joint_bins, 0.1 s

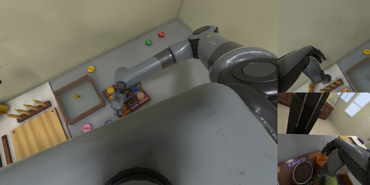R joints 51 40 -91 109 90 -50 -71, 298 3 63, -1 2 -100, -74 67 2, 46, tips 16 13 123, 26 75 125, 6 76 124, -14 43 56. L joints 73 111 -82 113 -99 43 -141, 513 383 369, 1 -1 -100, -98 -19 -1, 53, tips 17 -12 124, 27 -81 125, 6 -81 125, -13 -41 66. Torso joints 880. Base. Head -23 69. Camera 101 -21 748, 33 -14 -93, -39 -92 0

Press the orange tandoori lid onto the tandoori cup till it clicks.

128 128 128 129 128 128 129 128 128 127 128 128 128 128 128 128 128 128 128 128 128 128 128 128 128 128 128 140 128 128 128 128 128 128 128 128 128 128 128 128 128 128 128 128 128 128
